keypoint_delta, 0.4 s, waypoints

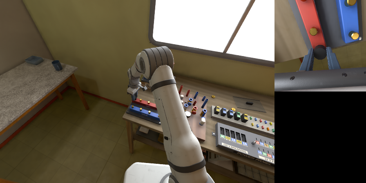R -20 707 623, 0 100 0, -55 0 -84, 28. Base. Camera 743, 0 72 70, 100 0 0

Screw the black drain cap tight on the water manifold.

R500501501492501468508501529 B500500500
